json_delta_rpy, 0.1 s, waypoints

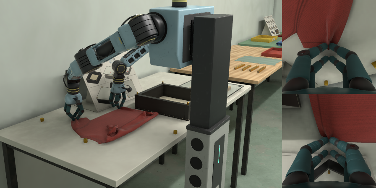R 500 -134 818, 8 0 -100, -1 100 0, 0, tips 19 -8 131, 19 8 132, -19 10 131, -19 -10 131. L 572 130 818, 10 -6 -99, 49 87 0, 2, tips 18 7 131, 19 -11 131, -19 -8 131, -19 8 131. Base. Camera -655 1277 1446, 55 -78 -30, -82 -58 0

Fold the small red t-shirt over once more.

{"right": {"position": {"x": 0.1, "y": 2.1, "z": -2.3}, "rotation": {"roll": 0.0, "pitch": -0.2, "yaw": 0.0}, "thumb": {"thumb_x": 0.0, "thumb_y": 1.0, "thumb_z": -0.2}, "index": {"index_x": 0.0, "index_y": -2.2, "index_z": -0.8}, "middle": {"middle_x": 0.0, "middle_y": -5.1, "middle_z": 0.0}, "ring": {"ring_x": 0.0, "ring_y": 5.1, "ring_z": 0.0}}, "left": {"position": {"x": -1.1, "y": -2.1, "z": -4.4}, "rotation": {"roll": -0.2, "pitch": 0.0, "yaw": 0.0}, "grip": 0.00, "thumb": {"thumb_x": 0.0, "thumb_y": -0.9, "thumb_z": -0.2}, "index": {"index_x": 0.0, "index_y": 6.2, "index_z": 0.3}, "middle": {"middle_x": 0.0, "middle_y": 6.7, "middle_z": -0.2}, "ring": {"ring_x": 0.0, "ring_y": -6.2, "ring_z": -0.2}}, "base": {"forward": -0.4, "left": 0.0, "turn_left": 0.0}}
